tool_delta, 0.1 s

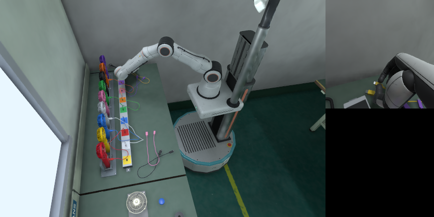R -305 1092 1356, -20 83 53, 57 -34 75, 0, tips 25 52 155, 26 80 157, 9 62 98, -14 58 87, -30 57 79. Base. Camera 1137, -1 77 64, 100 1 0

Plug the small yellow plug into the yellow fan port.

R497496493493505483500t500502499i500499499m500500500r500500500l501500500 B500500500
